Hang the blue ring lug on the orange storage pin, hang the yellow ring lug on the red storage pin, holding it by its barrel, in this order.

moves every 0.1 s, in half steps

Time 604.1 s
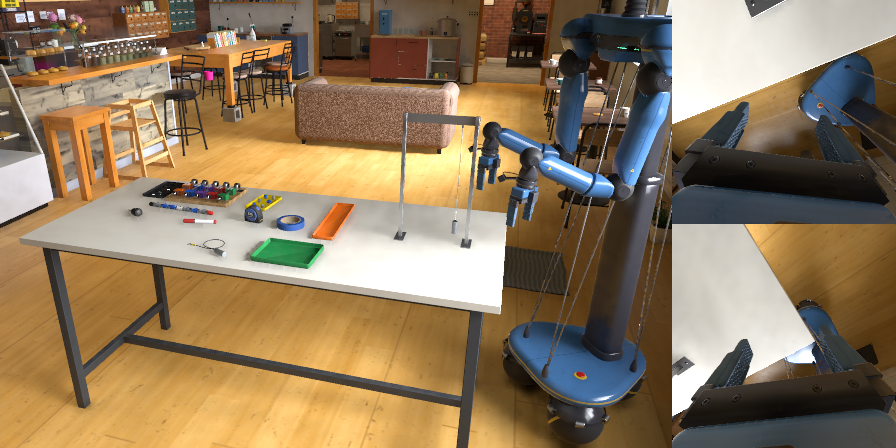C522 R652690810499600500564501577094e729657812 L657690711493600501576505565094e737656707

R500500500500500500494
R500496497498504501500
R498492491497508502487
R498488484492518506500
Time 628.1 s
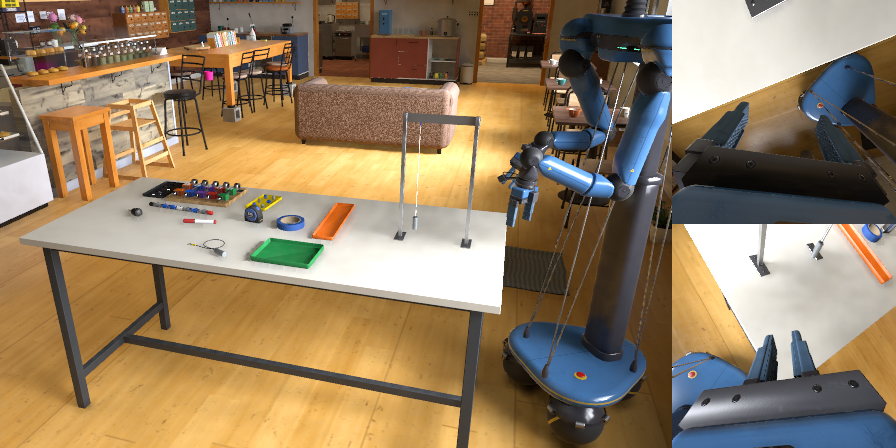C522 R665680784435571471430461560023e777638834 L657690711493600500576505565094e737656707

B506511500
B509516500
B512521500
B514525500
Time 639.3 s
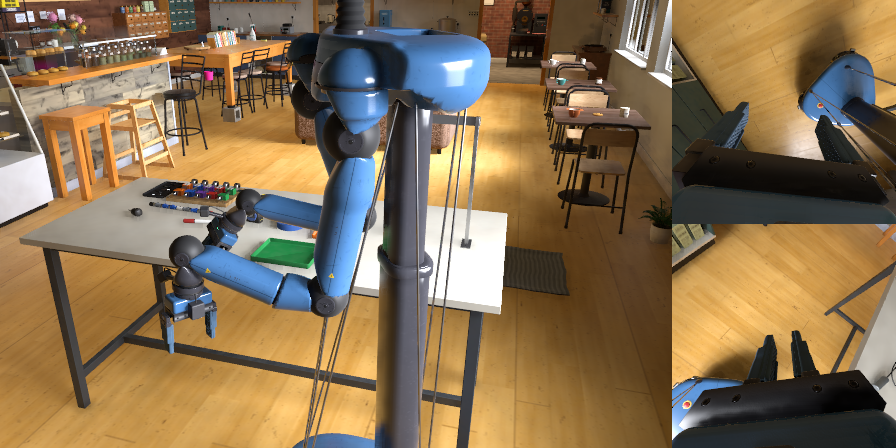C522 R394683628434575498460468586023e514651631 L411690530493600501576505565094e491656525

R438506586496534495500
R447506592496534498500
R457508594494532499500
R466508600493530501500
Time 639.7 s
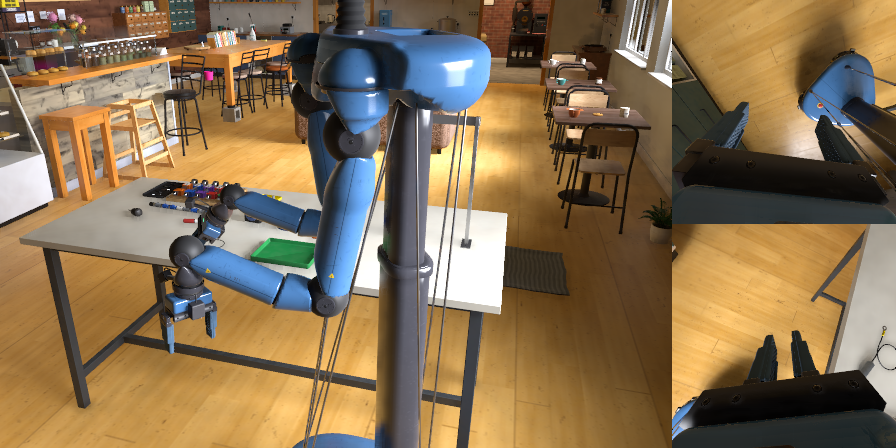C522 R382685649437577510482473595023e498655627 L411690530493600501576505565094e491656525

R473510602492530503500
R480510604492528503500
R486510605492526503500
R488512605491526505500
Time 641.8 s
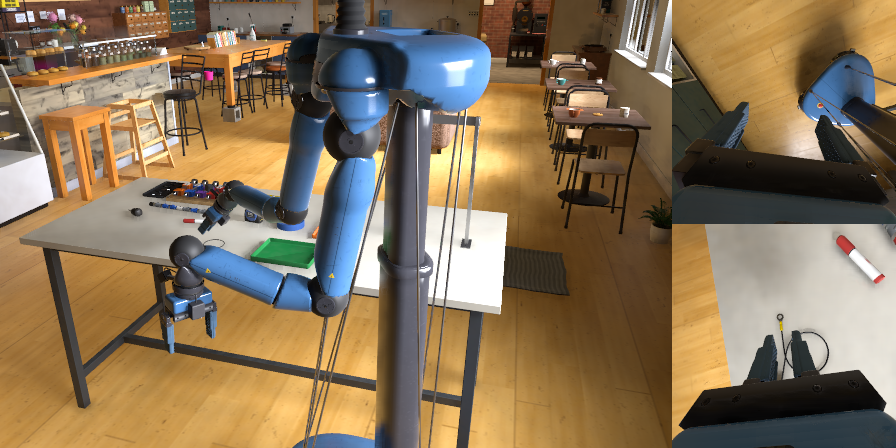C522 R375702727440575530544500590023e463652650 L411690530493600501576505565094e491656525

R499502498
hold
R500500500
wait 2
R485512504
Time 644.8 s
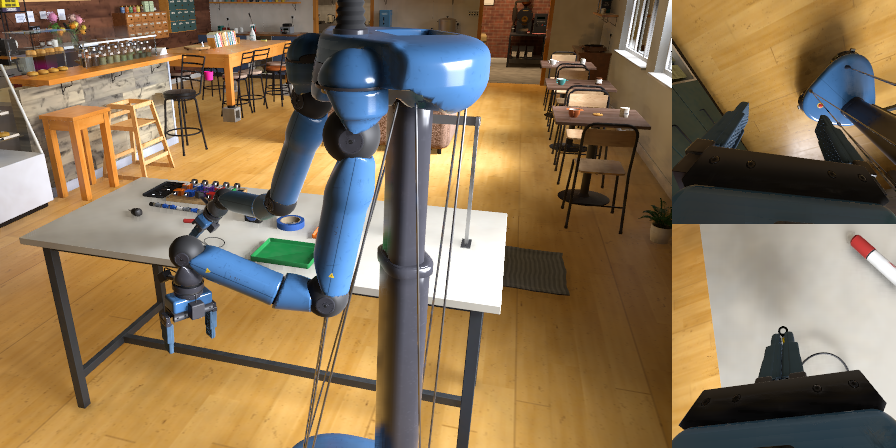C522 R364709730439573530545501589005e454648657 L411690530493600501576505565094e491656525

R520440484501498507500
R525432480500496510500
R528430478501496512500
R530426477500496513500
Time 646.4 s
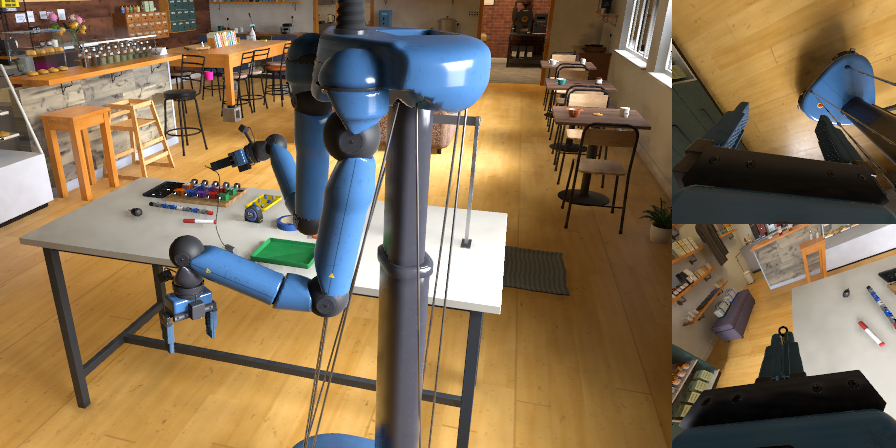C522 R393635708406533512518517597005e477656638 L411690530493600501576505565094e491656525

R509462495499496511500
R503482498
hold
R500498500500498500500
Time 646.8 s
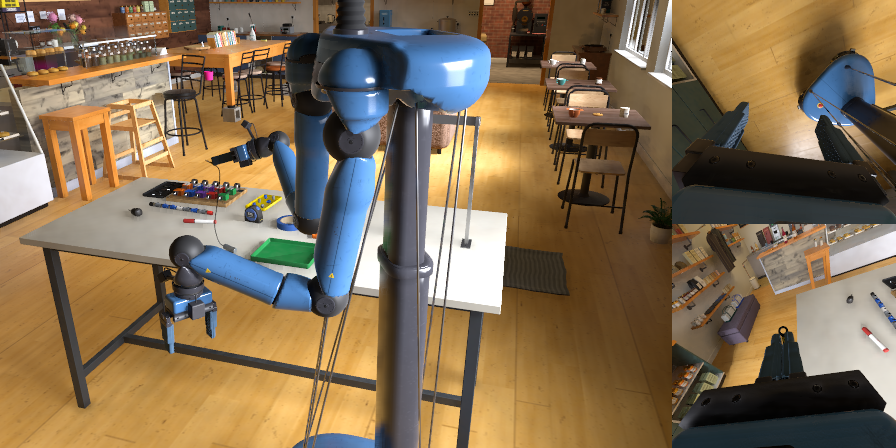C522 R394632708405530510516519597005e477656639 L411690530493600501576505565094e491656525

hold
hold
hold
hold
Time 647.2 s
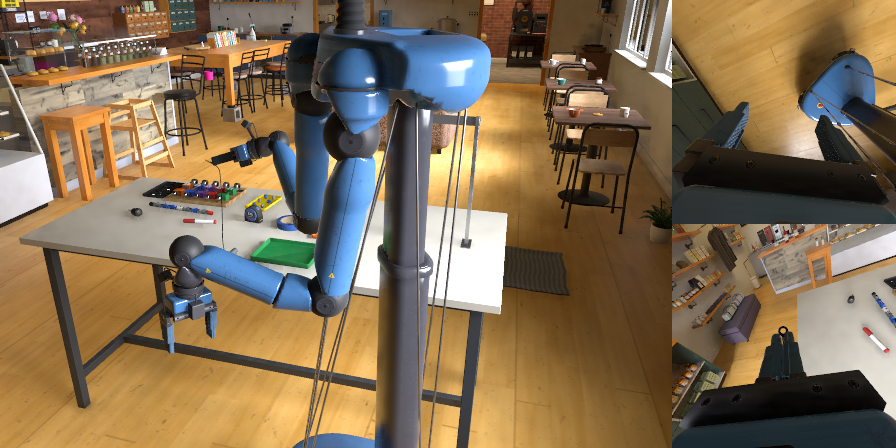C522 R394632708405530510516519597005e477656640 L411690530493600501576505565094e491656525

hold
hold
hold
hold
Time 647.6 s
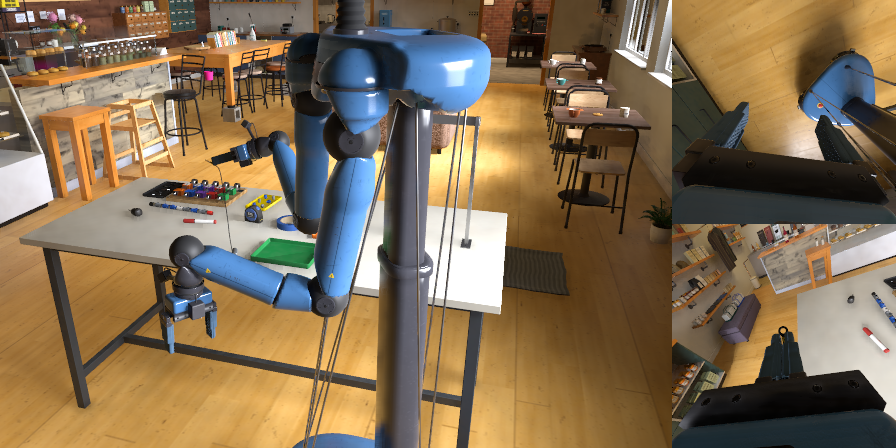C522 R394632708405530510516519597005e477656640 L411690530493600501576505565094e491656525

hold
hold
hold
hold
R502498503
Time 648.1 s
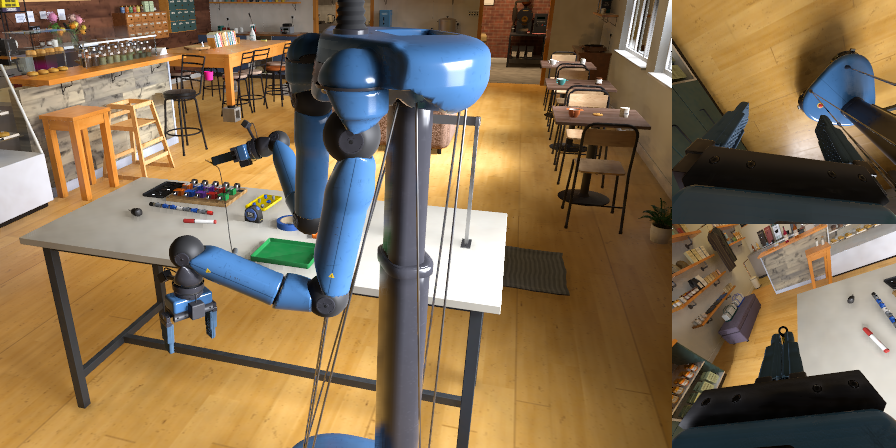C522 R394632708405530510516519597005e477656640 L411690530493600501576505565094e491656525

R506494505500502500500
R510486510
R511480511502500499500
R513470510
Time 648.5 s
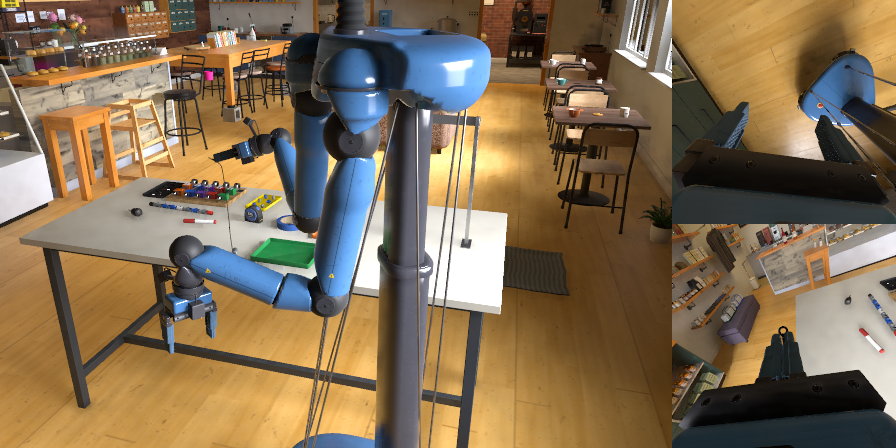C522 R396629710405530510516518597005e476656642 L411690530493600501576505565094e491656525

R516462510501498502500
R519458505501496504500
R523454500501496507500
R526452497502494509500
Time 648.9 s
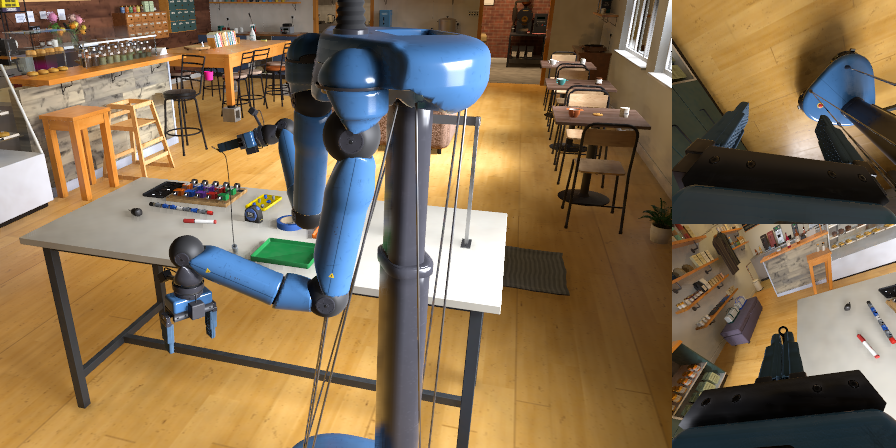C522 R400620711404527509514518597005e475655647 L411690530493600501576505565094e491656525

R529452492501492512500
R533452487501490514500
R535452483500488516500
R536452477499486518500
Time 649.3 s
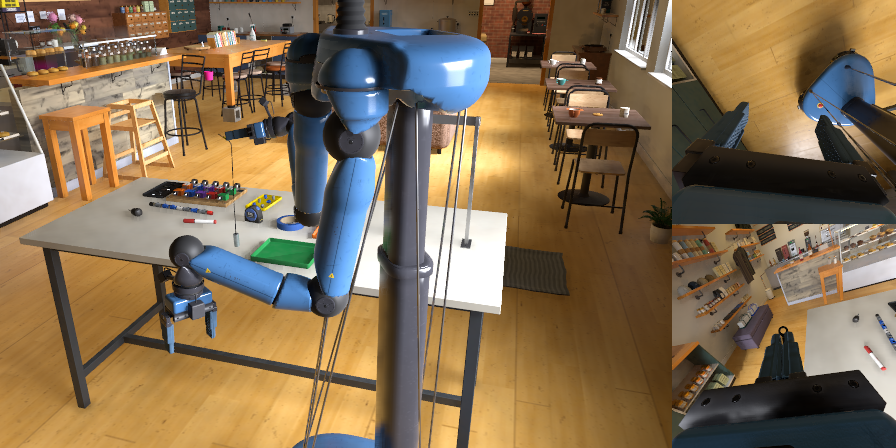C522 R407610709402518502505518598005e477654651 L411690530493600501576505565094e491656525

R535456470499482521500
R534464463497480525500
R534470459495480526500
R534480456495480526500
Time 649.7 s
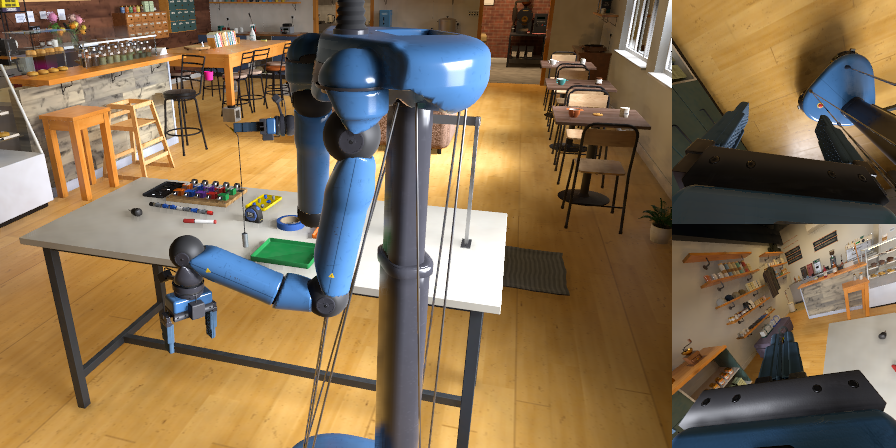C522 R415601701401500488488520597005e479655648 L411690530493600501576505565094e491656525

R536488452497478528500
R537494453496478531500
R537496456496480531500
R534498456496480531500
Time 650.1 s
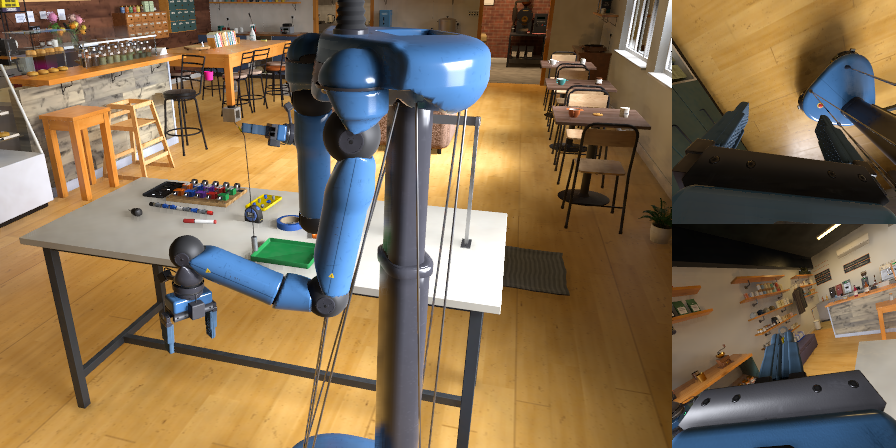C522 R423600691406477473469518593005e481656639 L411690530493600501576505565094e491656525

R534500459496480531500
R532500460495480529500
R532500463495482529500
R530500467494484528500
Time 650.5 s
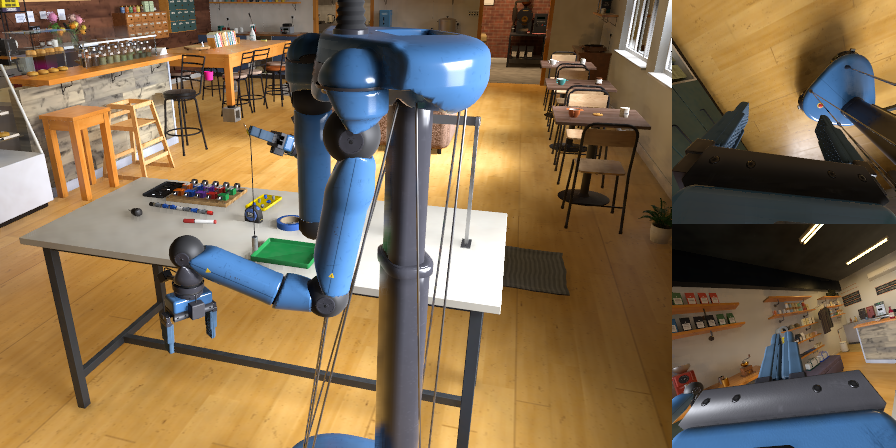C522 R431600682419456462453512587005e481657631 L411690530493600501576505565094e491656525

R527502469496484524500
R523500472497486522500
R522500476496488521500
R518500481496490518500
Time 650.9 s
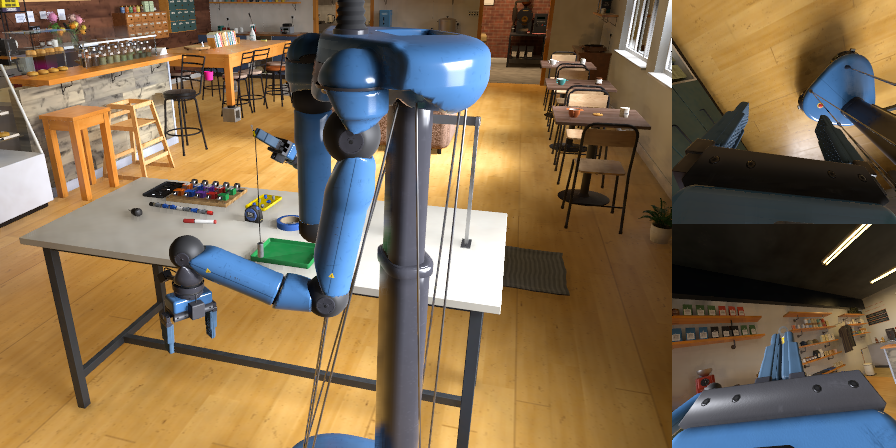C522 R436600676432441456442505581005e481656625 L411690530493600501576505565094e491656525

R515500483498494514500
R512500486499494511500
R510500490497494510500
R507498492498496507500
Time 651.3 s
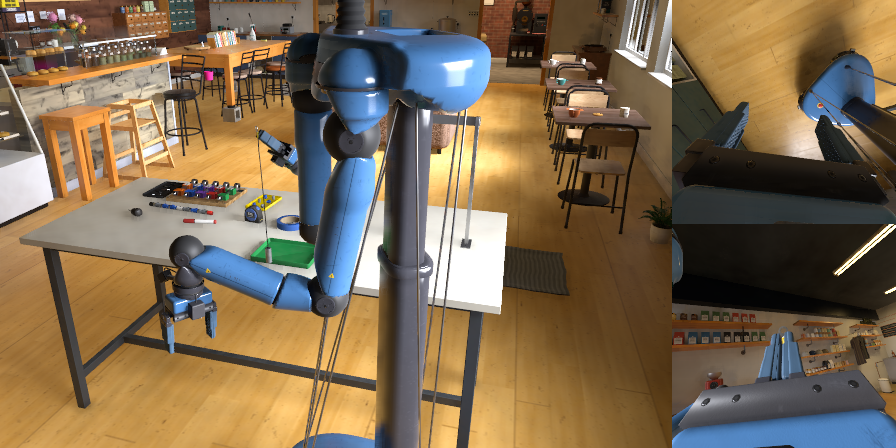C522 R439600673440434454438501578005e482656622 L411690530493600501576505565094e491656525

R503498495
R502500499500500503500
hold
hold
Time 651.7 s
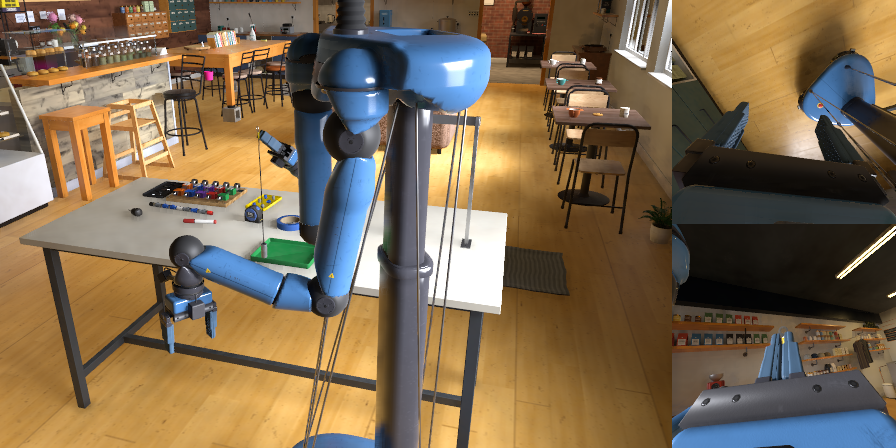C522 R440600672442433454437500578005e482656621 L411690530493600501576505565094e491656525

hold
hold
hold
hold
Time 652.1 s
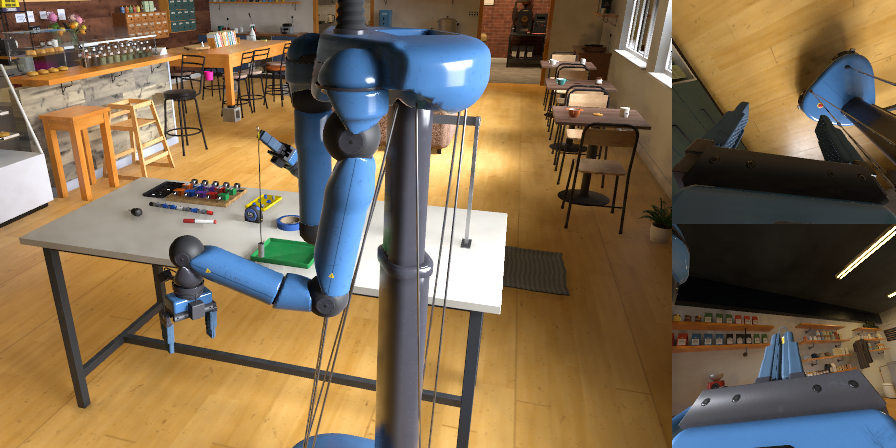C522 R439600672442433454438500578005e482656621 L411690530493600501576505565094e491656525

hold
hold
hold
hold
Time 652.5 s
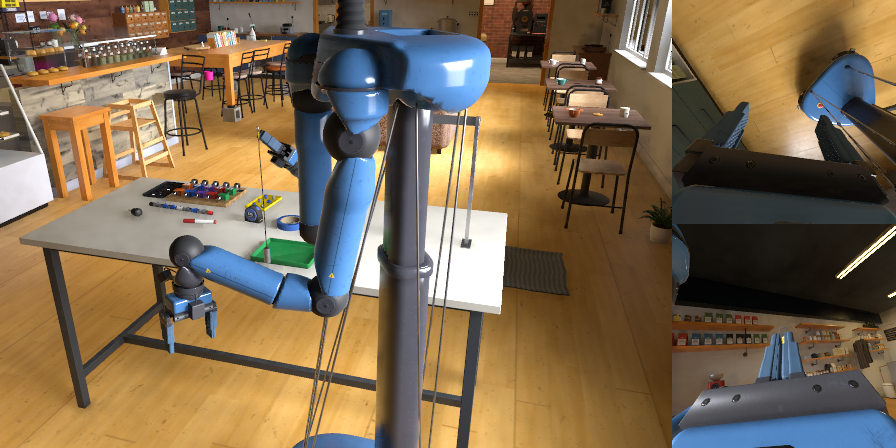C522 R439600672442433454437500578005e482656621 L411690530493600501576505565094e491656525

hold
hold
B499501500
B496504500
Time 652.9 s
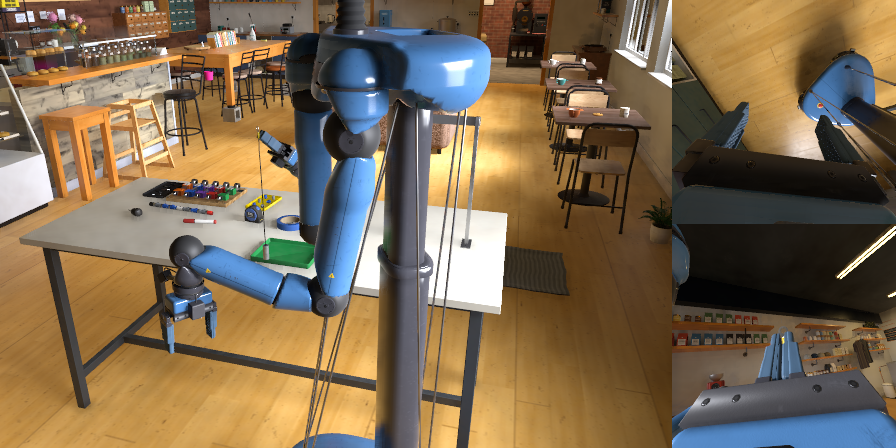C522 R440600672442433454438500578005e482656621 L411690530493600501576505565094e491656525

R502498499 B491508500
B487511500
B483515501
B479519501
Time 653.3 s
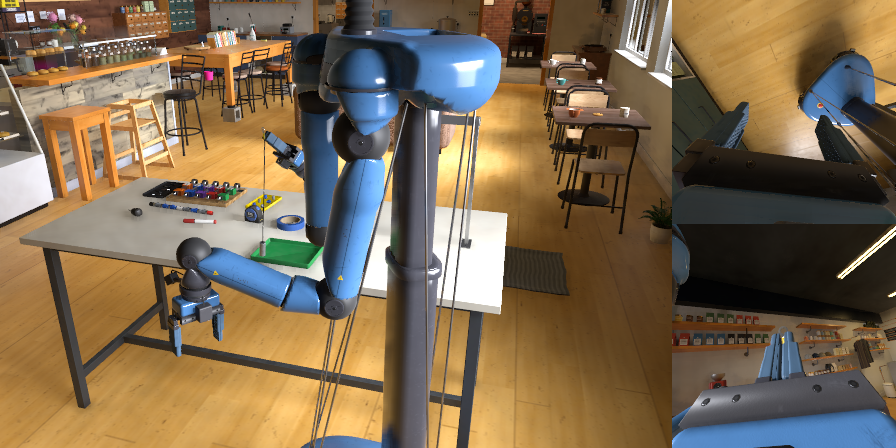C522 R445600669442433454437500578005e488656618 L417690526494600500576505565094e497656522

B475522500
B472524500
B469527501
B466529501
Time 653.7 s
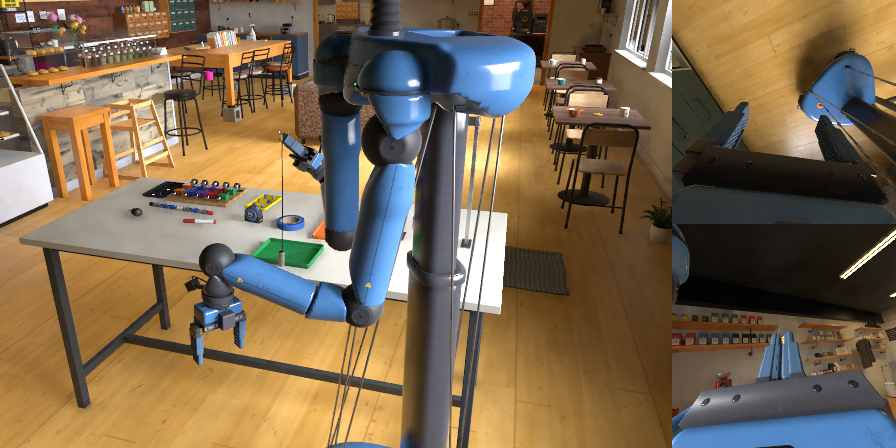C522 R460600660442433454437500578005e503656610 L432690518493600501576505565094e512656514

B463531501
B461533501
B460535501
B459536501
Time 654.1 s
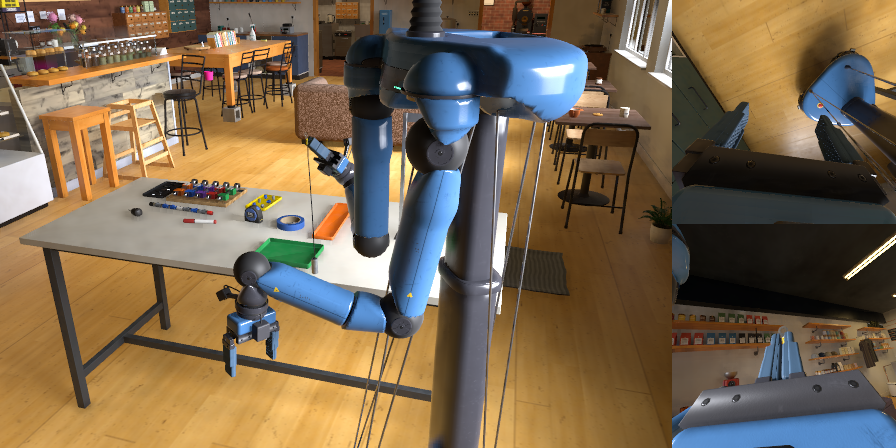C522 R480600650442433453437500578005e523656599 L452690507493600501576505565094e532656503

B458536501
B458537501
B458537501
B459536501
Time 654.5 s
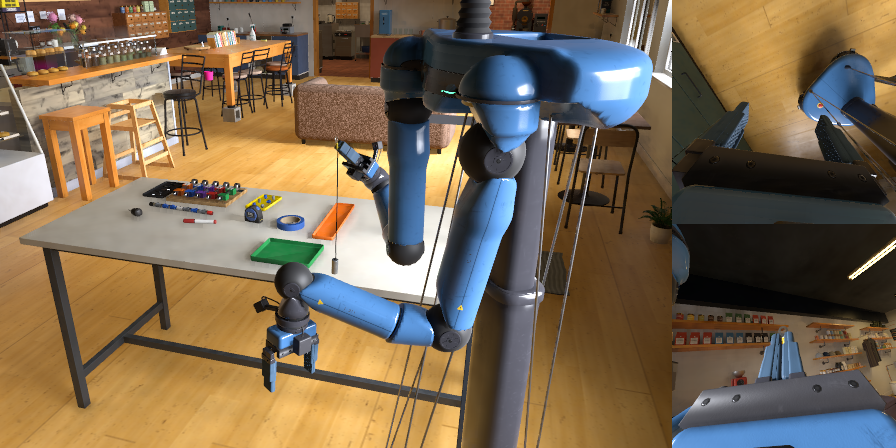C522 R501600637442433453437500578005e544656587 L474690495493600501576505565094e554656491

B460535501
B461534500
B463532500
B465530501
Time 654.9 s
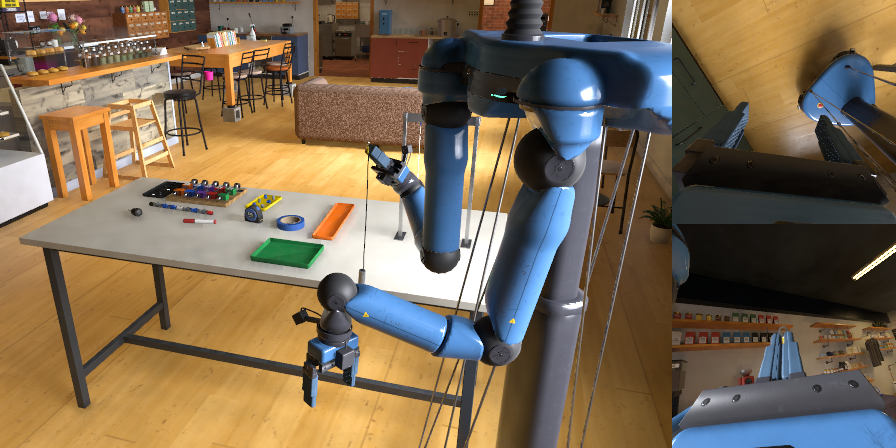C522 R522600626443433453437500577005e565656576 L495690484493600501575505565094e575656480

B468528501
B471525501
B474522501
B477520500
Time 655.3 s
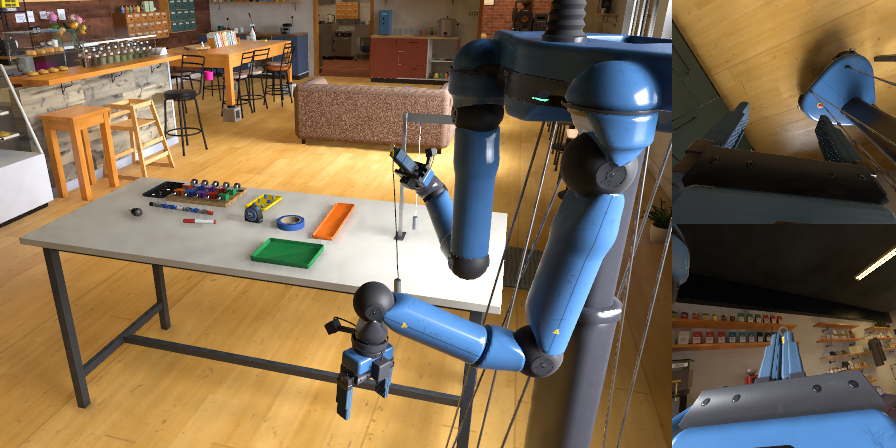C522 R536600618443433453436500577005e580656568 L509690476493600501575505566094e590656472

B482517500
B486513500
B490508500
B494505500
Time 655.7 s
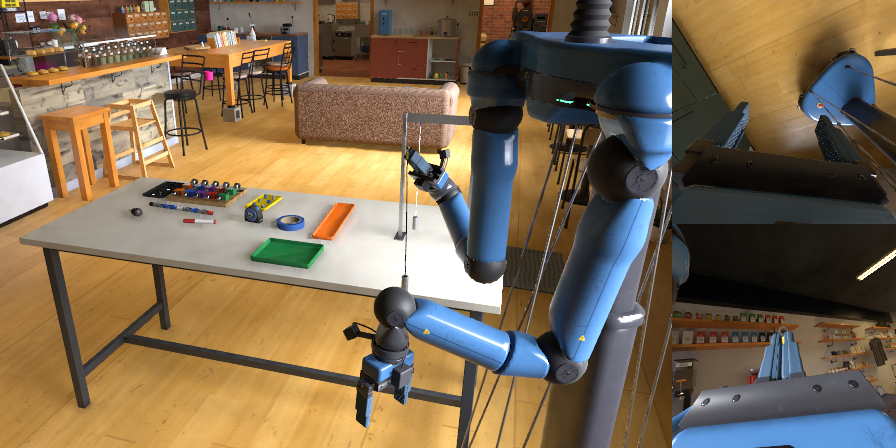C522 R545600613443433453437500577005e588656563 L518690471493600501575505566094e598656467

B497502500
B492499500
B482496501
B471494501
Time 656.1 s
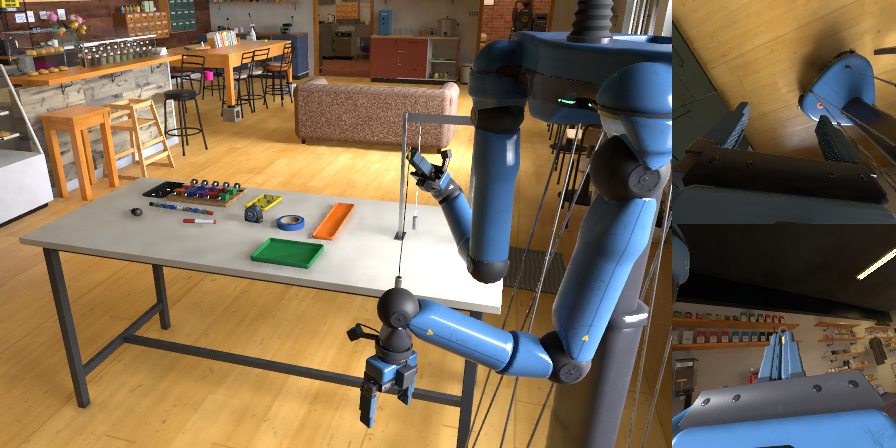C522 R547600614442433453436500577005e592656565 L521691472494600501575504566094e602656468

B461493500
B452492500
B446491500
B441489500
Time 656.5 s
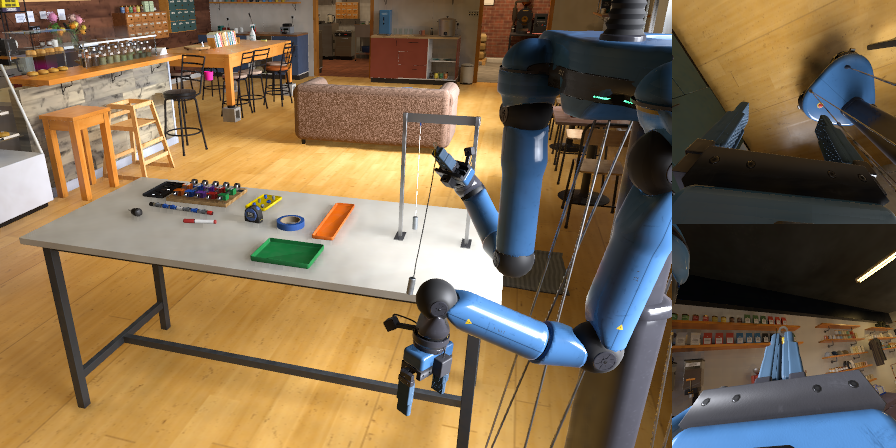C522 R568600623443433453436500577005e611656573 L541690480493600501575505566094e621656477

B438488500
B437488500
B438489500
B441490500
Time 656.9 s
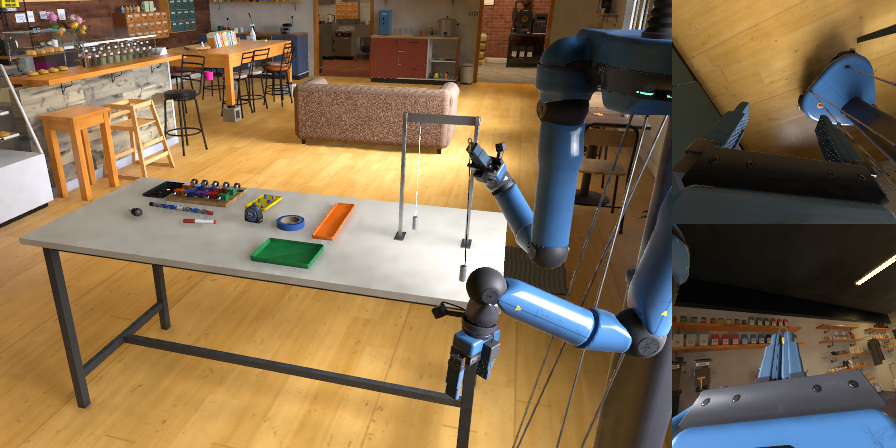C522 R594600634443433453436500577005e637656584 L567690492493600500575505566094e647656488

B445490500
B452491500
B460493500
B470495500
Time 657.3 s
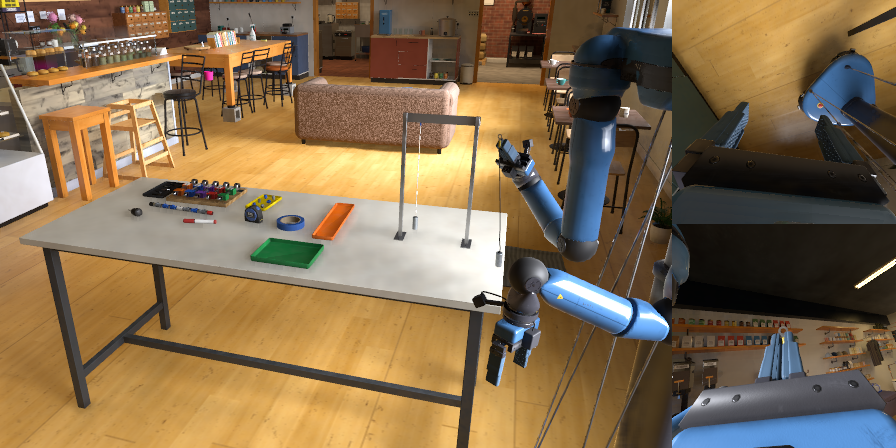C522 R615600643443433453436500577005e657656593 L589689500493600500575505566094e668656497

B480496501
B491498501
B498499500
B498496499
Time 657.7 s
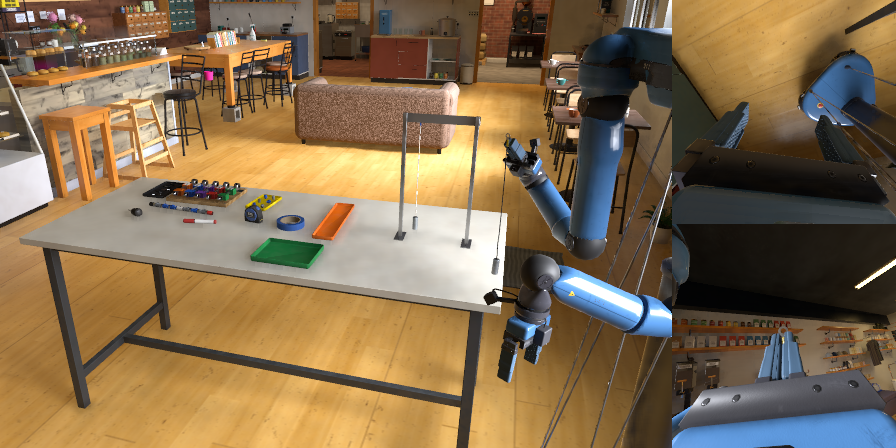C522 R620600645443433453436500577005e662656595 L593690503493600500575505566094e673656499

B496492500
B493489500
B491486500
B489482500
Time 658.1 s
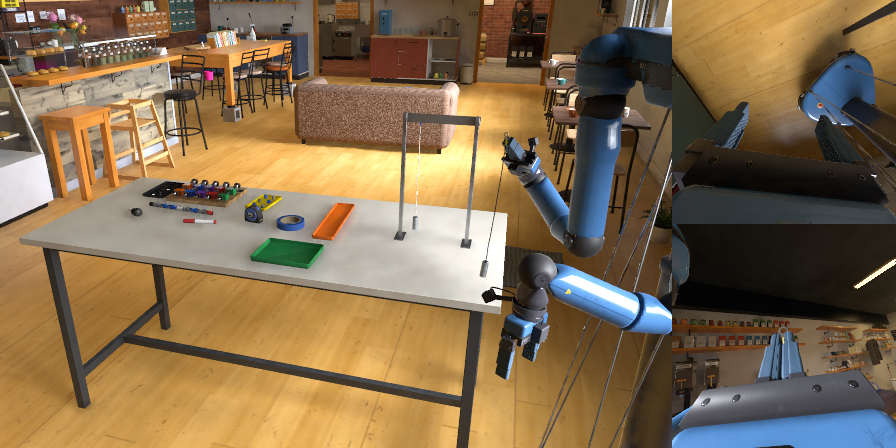C522 R620600650443433453436500577005e664656600 L594690507493600501575505566094e674656504

B488479500
B486477500
B484474501
B483471501
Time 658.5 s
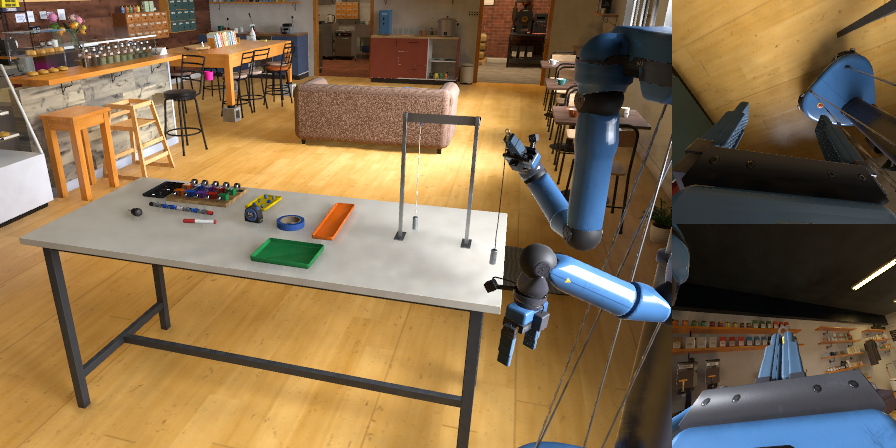C522 R624600660443433453436500577005e668656612 L597690517493600501575505566094e678656516

B482469500
B480467500
B478464500
B478462500
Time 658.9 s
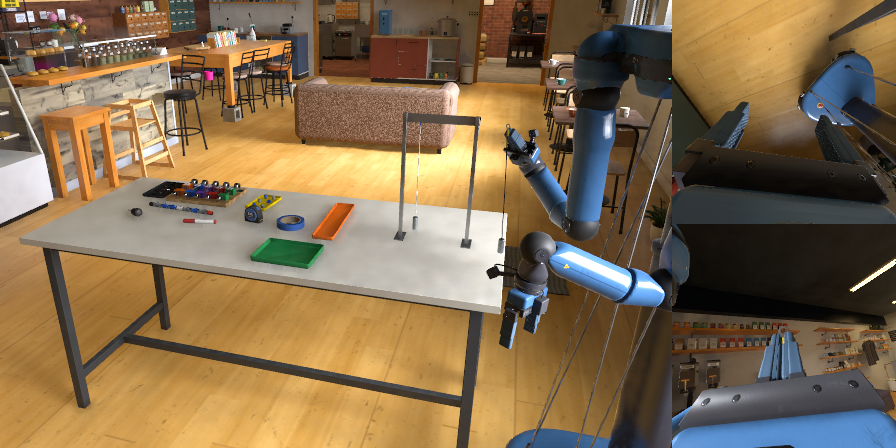C522 R629600676443433453436500577005e673656628 L603690533493600501575505566094e683656532

B477461500
B476460501
B475459501
B475458500
